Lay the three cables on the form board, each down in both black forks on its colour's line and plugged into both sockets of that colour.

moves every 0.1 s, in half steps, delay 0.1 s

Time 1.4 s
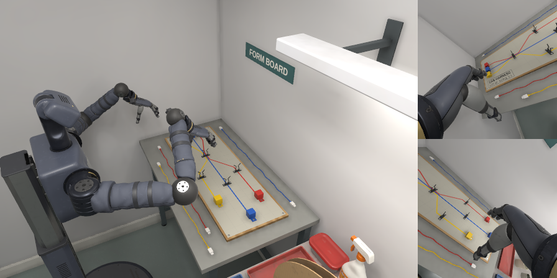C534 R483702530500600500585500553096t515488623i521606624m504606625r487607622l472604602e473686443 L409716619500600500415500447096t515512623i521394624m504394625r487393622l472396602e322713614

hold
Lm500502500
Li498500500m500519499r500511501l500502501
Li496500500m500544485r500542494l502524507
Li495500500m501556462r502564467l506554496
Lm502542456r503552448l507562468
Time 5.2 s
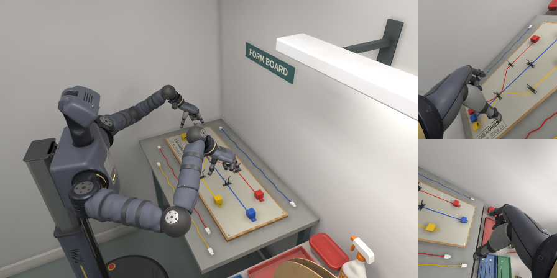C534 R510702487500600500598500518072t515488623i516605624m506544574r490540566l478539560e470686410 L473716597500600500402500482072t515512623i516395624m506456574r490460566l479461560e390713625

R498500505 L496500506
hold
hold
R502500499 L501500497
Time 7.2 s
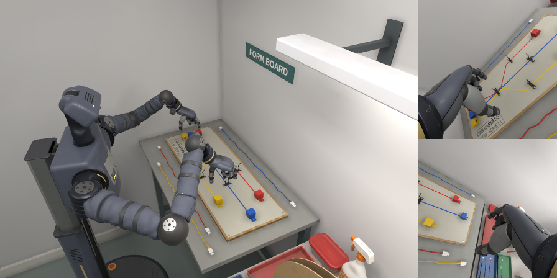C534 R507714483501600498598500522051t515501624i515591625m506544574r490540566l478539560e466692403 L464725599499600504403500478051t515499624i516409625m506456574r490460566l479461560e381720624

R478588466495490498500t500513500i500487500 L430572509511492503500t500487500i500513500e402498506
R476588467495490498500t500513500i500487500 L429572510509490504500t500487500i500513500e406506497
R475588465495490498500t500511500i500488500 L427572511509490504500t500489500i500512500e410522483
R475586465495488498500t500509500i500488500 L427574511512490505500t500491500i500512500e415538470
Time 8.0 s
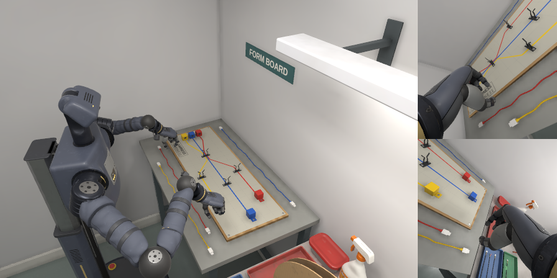C534 R497748469504599490593500535013t515527624i516566625m506543574r490540566l479539560e453705386 L436758604493598518406500465013t515473624i515434625m506457574r490460566l479461559e344732613

R482576473496492497500t501510497i501490497m500500499r500500499l500500499 L443586507509492504500t500490498i501510498m500500499r500500499l500500499
R480586470496494497500t499498501i498506502m500500501r500500501l500500501 L438572507508492503500t499503501i499494502m500500501r500500501l500500501
R479590468497494499500i499504501 L438558507508494503500i499496501
R481582472497494499500 L448542509505496502500
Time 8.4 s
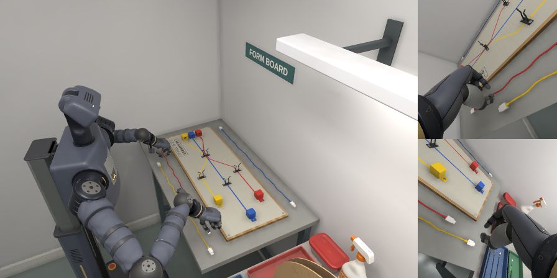C534 R493766463505599488591500540010t515529624i515565625m506543574r490540566l479539560e446711381 L423773606490597523409500460010t515471624i515436625m506457574r490460566l478461560e327734601

R484568477 L459528508504496503500
R491546487t500499500 L473516505i500499500
R494528492498498501500 L486508503
R498512496
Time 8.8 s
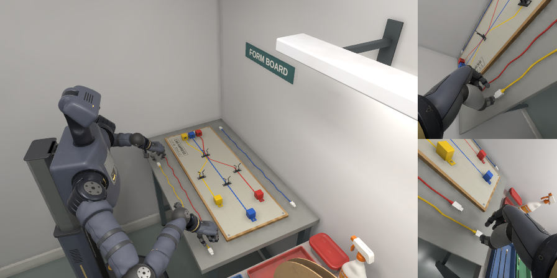C534 R491777459506599487591500542013t515527624i515566625m506543575r490540566l479539560e442714379 L417777607488596524409500458013t515473624i515434626m506457575r490460566l478461560e320733596

R500504500500500500500
hold
L500500500502500499500
hold
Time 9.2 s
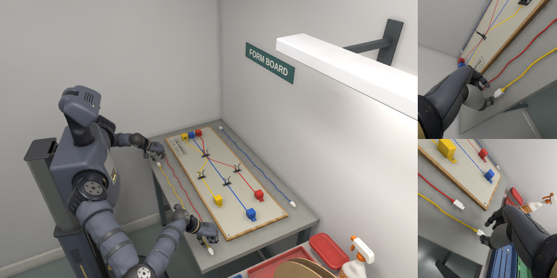C534 R491777459506599487591500542013t515527624i515566625m506543575r490540566l479539560e442714379 L417777607489596525409500458014t515473624i515434626m506457575r490460566l478461560e320733596

hold
hold
Le501508493
Le500526473
Le502542456
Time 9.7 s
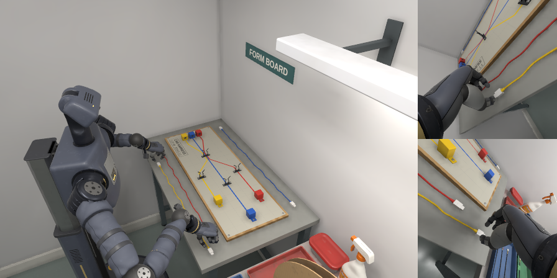C534 R491777459506599487591500542013t515527624i515566625m506543575r490540566l479539560e442714379 L417778607489596525409500458014t515473624i515434626m506457575r490460566l478461560e320735593

Le505546448
Le505532461
hold
R500500500 L500500500
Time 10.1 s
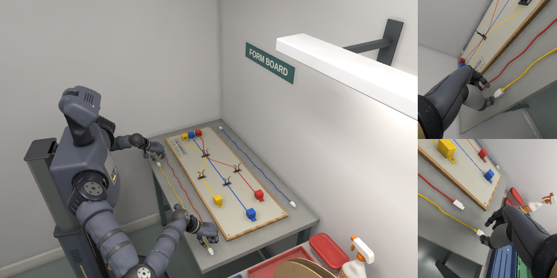C534 R491777459506599487591500542013t515527624i515566625m506543575r490540566l479539560e442714379 L417777607489596525409500458014t515473624i515434626m506457575r490460566l478461560e321742586

hold
hold
R503516496500496500500 L501514493500496500500
R504530495500492500500 L503530487500492500500
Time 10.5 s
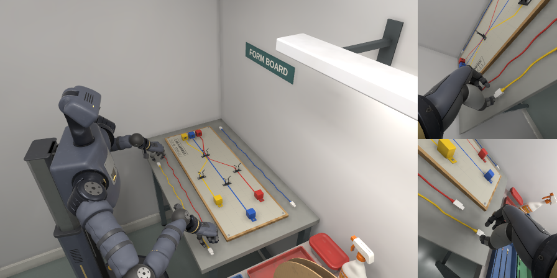C534 R491777459506599487590500543013t515527624i515566625m506543575r490540566l479539560e442714378 L417778607489596525409500458014t515473624i515434626m506457575r490460566l478461560e321742585

R503538496500492500500 L502536490
R499534498 L502534495
R497524499 L499526498
R500514500 L500514500
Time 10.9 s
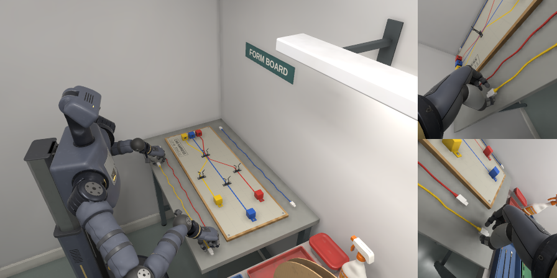C534 R491785458506599488589500546013t515527624i515566625m506543575r490540566l479539560e441716379 L417785605488596525411500455014t515473624i515434626m506457575r490460566l478461560e321745581

R500508500 L498506501
L500502500
hold
hold
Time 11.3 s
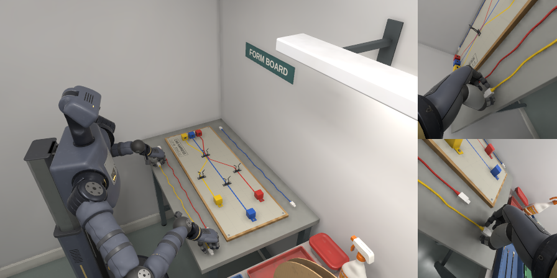C534 R491786458506599488589500546013t515527624i515566625m506543575r490540566l479539560e441717379 L417786605488596525411500455014t515473624i515434626m506457575r490460566l478461560e321745580

hold
L500500500
R500502500 L500502500
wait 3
Rt500505500i500495500 Lt500494500i500505500
hold
